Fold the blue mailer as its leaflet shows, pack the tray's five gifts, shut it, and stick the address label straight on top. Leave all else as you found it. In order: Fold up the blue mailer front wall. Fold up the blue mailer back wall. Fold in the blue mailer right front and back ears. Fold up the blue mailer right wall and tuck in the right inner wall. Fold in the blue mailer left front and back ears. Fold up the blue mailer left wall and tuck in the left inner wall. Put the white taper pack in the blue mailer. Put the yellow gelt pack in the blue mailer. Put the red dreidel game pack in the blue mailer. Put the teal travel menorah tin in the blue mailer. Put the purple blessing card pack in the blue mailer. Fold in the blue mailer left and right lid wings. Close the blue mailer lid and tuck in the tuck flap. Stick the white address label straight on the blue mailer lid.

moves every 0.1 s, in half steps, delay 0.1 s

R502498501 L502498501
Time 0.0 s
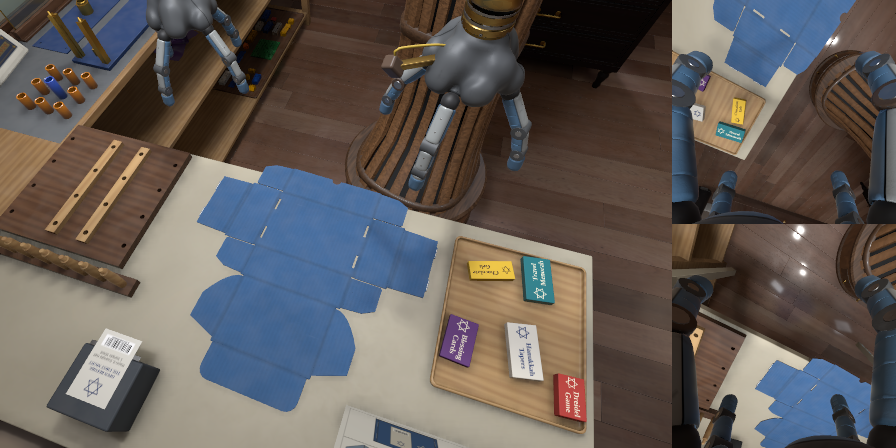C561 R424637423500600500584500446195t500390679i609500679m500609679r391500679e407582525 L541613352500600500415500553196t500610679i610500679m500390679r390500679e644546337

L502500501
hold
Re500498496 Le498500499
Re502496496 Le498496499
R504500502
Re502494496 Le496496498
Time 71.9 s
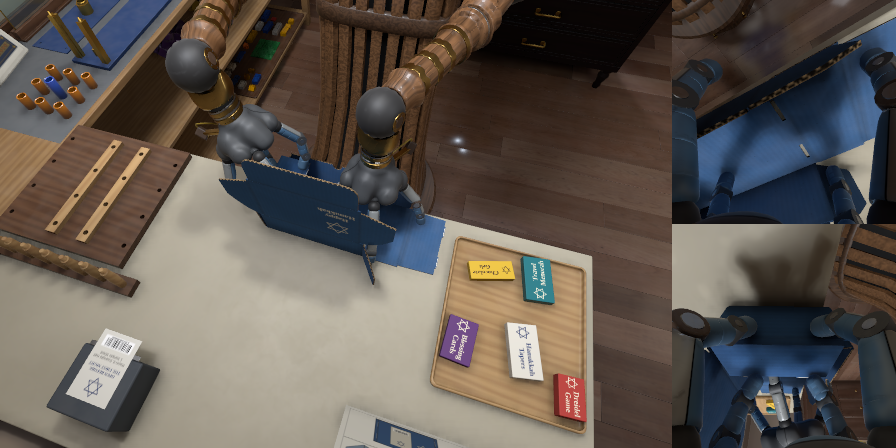C561 R465666369537592487584473547089t500447678i552500678m500555678r449500678e445600482 L515684353500599485600500497196t500614677i600500681m502387677r401500682e582601442

L501526494507500499500
Ri500500501m500501501r499500501 L501526494507500499500
R505502496502500501500t500500501 L503526495505500498500
R508506493t500497501i504500501r496500501 L503526495503500499500
R511506492501500503500i504500500r495499501
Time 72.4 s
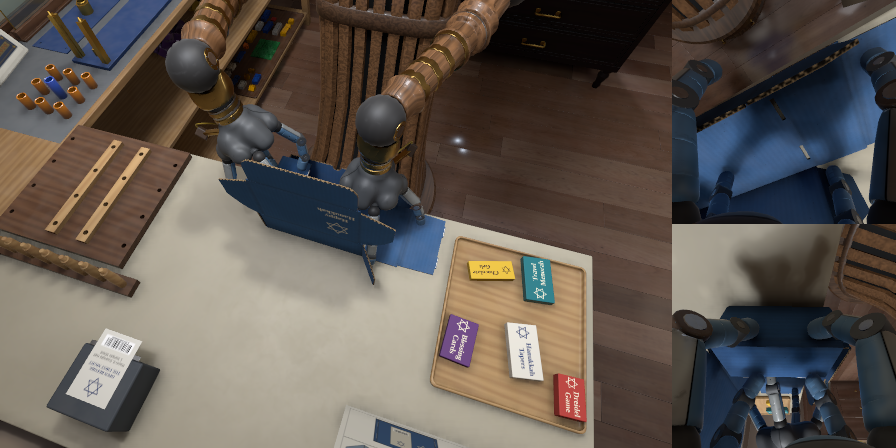C561 R465666369537592487584473547086t500449678i550500678m500554678r450501678e445601481 L515684353500600492600500498196t500614677i600500681m503388677r401500682e580601439

R511506492 L502526496501502498500
R509506491i502500500m500501500
R508508493t500499500i502500500r498500500
R507506495t500498500i503500500m500502500r498500500
R504502497
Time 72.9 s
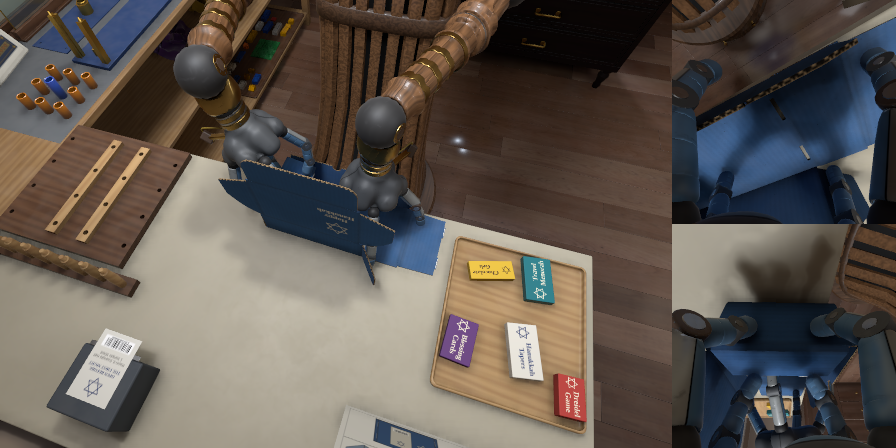C561 R468668367536592487584473546090t500445679i554500679m500555679r446500679e446601479 L515684353500600493600500497196t500614677i600500681m503388677r401500682e579601438

hold
Rm500501500
R501502498501500503500i498500500m500499500r502500500
R501506498502500505500t500504499i495500499m500495499r505500499
R504508497502500508500t500506498i491500498m500491498r509500498
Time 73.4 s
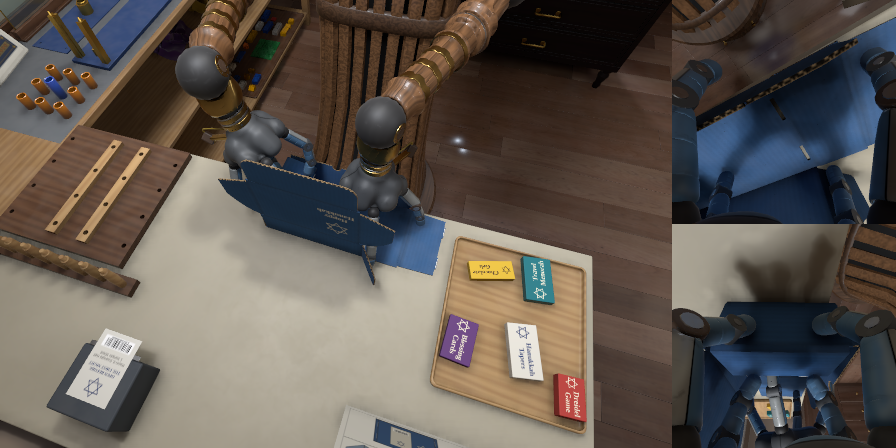C561 R468668367535593488585474546093t500444679i556500679m500556679r444500679e447601479 L515684353500600493600500497196t500614677i600500681m503388677r401501682e579601438

R504512497502500508500t500507498m500491498r509500498
R504512497502500508500t500506499i493500499
R504512497503500511500t500505500
R505512496503500511500t500505500i494501500m501496500r503500500
R505512496503500511500t500506499i494501499m501494499r505500499
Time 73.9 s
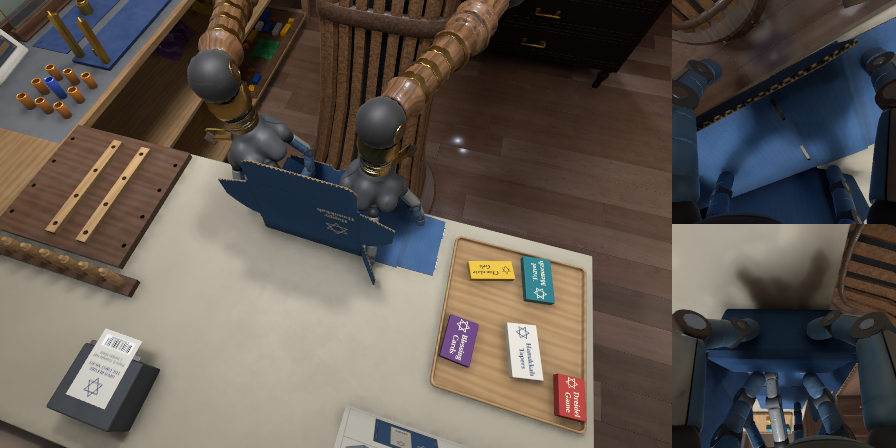C561 R468671367527596490587480545078t500450677i548499677m500548677r453500677e448601477 L515684353500600493600500497196t500614677i600500681m503388677r401501682e579601438

R505512496505500512500t500506499i492501499m501493499r507500499
R505514496505500512500t500507499i491501498m500491499r508500498
R506514497504500514500t500507499i490501498m500492499r508500498
R506514497506500515500t500508498i489502497m500492498r509500498
R505512496506500515500i492502498m500495499r505500499
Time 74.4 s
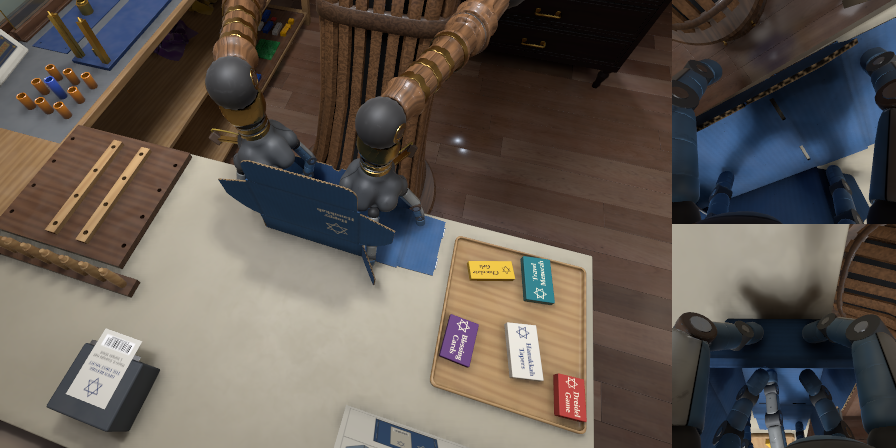C561 R467674367516599494589488544065t500455677i543499676m500540676r461500675e450601474 L515684353500600493600500497196t500614677i600500681m503388677r401501682e579601438

R502512496505498516500t500502500i497502500m500502501r498499501
R504510497502498513500t500499501i501502501m500507502r494499502
R505506498502500505500t500497502i504501502m501508503r493498503
Rt500497501i504501501m501506502r494499502
Ri504502501m500503501
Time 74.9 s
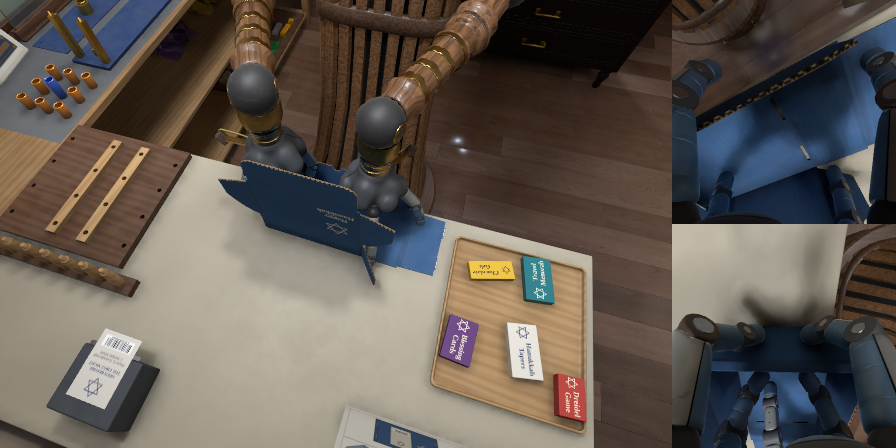C561 R467676367504600498590497544065t500457677i541499677m500542677r460500677e452601471 L515684353500600493600500497196t500614677i600500681m503388677r401501682e579601438

Rt500498501
Ri503501501m500501500r498500501
R498504499
R493516501502500505500m500501501 L504526500
R487526502503500511500r499501500
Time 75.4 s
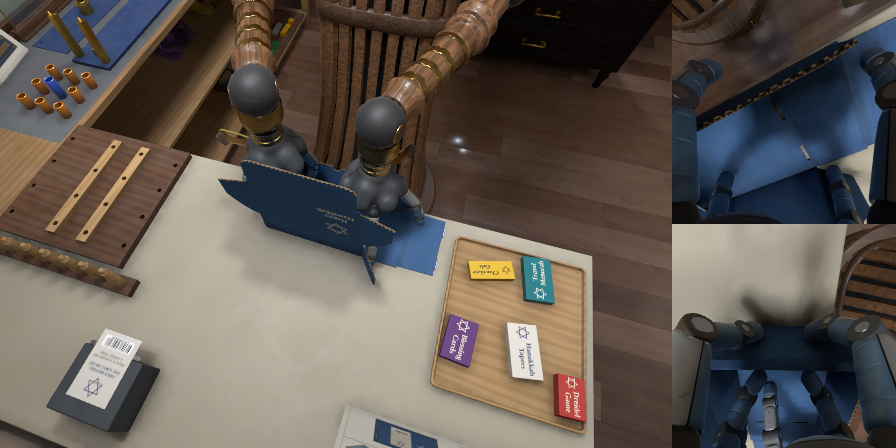C561 R467676367505600498590497544072t500454679i546500678m500545678r456499678e452601471 L515684353500600493600500497196t500614677i600500681m503388677r401501682e579601438

R484524505504500509500t500498500i502500501m500503501r496500501
R477518508503500506500t500497500i503500500m500503500r495500500 L505528503i498500500m497514504r501499500
R469514511m501503500r495499501 Lt500487504i497500501m497515505r502499501
R463512514t500498500i502500500m503503500r496498501 Lt500486504i496500501m497517505r503500501
R460512515r498495501 Lt500485504i495500501m497519506r505500501
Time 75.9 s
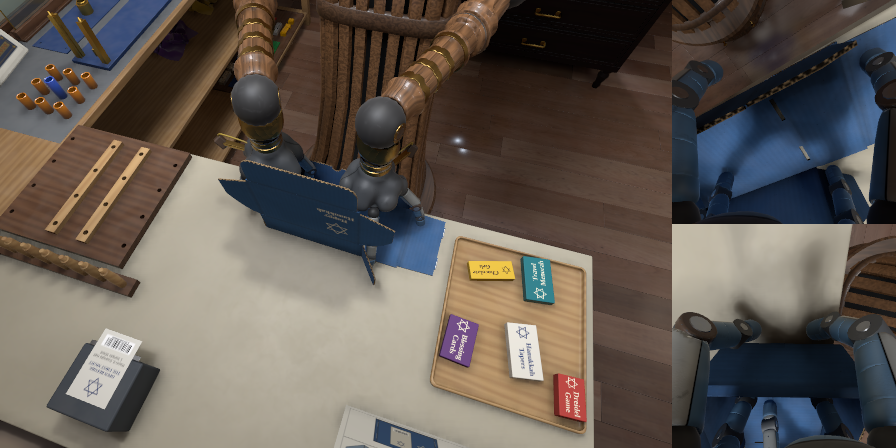C561 R463681368499600500589501545080t500451679i548500679m495551679r450504678e452601471 L515684353500600493600500497196t500613677i598500682m503387677r401500682e579601438

R460512515t500499500i502500500m506497500r501494500 Lt500484504i495500501m497521506r506500501
R467512514500502504500i501500500m513494500r504488500 Lt500483505i494500501m497523507r506500501
R475512512499502506500m515491499r506486499 Lt500484504i493500501m498526507r507500501
Rm517489499r508484499 Lt500483504i493500500m498528507r507500500
Rm519488499r509483499 Lt500482504i492500500m498530507r508500500
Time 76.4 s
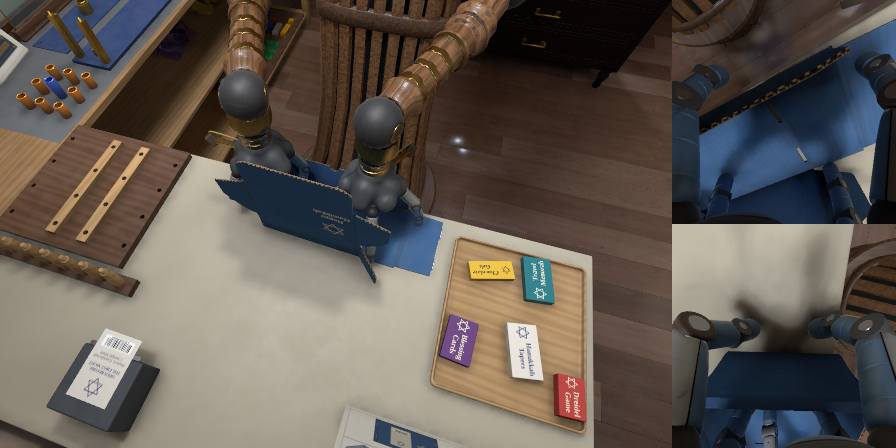C561 R459681369500600498590501544088t500450679i550500679m489558679r443510679e450601474 L515684353501600493600499497196t500609678i591500683m502385676r408500683e578601438

Rm519488499r509483499 Lt500482503i492500500m498532507r508500500
Rm520488498r509486499 Lt500480503i492500500m498533506r510500500
Rm520488498r509486498 L507530504t500480503i491500500m498535506r510500500
Rm517489498r508485498 Lt500478503i490500499m499536505r511500499
R485508506t500501500i498500500m512494499r505491499 Lt500477503i490500499m499537505r512500499
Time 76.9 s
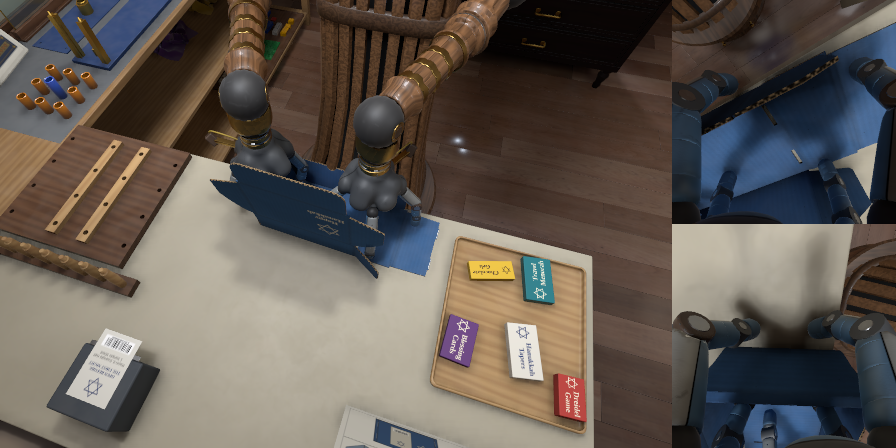C561 R459681369500600498590501544082t500450679i550500679m494552679r448504679e450601474 L515684352500600492600499497189t500602679i579500683m501393677r419500683e579601438

R504506502504502505500t500501500i499500500m511494499r504491499 Lt500475501i489500498m499539503r512500498
R521504495t500500501i500500501m512494499 Lt500473501i487500498m499541502r512500498
R523494495501502498500t500499500i501500500m511496500r503493500 Lt500472500i487500497m500541501r509500497
R519482494497502489500t500498500i502500500m507500501r499497501 Li492499497m500534501r502500498
R512470495492500477500m504502501r497503501 Lt500481501i496499498m501526502r495500499
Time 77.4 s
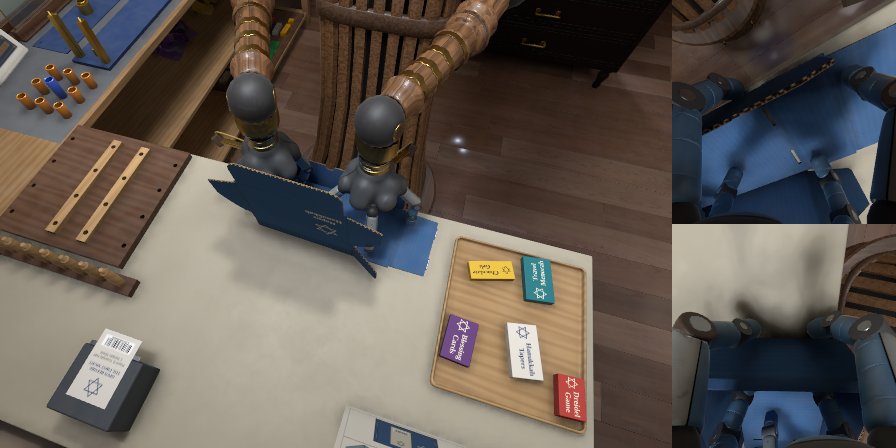C561 R462681369500600499591500543076t500450679i550500679m505547678r453495678e452602472 L514683353500600493600500496167t500592678i572501681m499406677r436500680e579601438

R505462498489498469500t500498500i502500500m503503500r495505501e473494529 Lt500480500i492499498m501527501r497500499
R498456504489498469500t500495500i505500500m502506499r492504500 Lt500478500i490499498m501529501r502500499
R494450506490498472500t500499499i502501499m503502498r497503499 Lt500480501i492499499m500526502r501500500
R492448510494498481500t500496499i506502499m505505498r493501499 Lt500484501i495499499m500522502r497500500
R488446514496498491500t500500498i503503499 Lt500487501i498499500m500519502r493500500
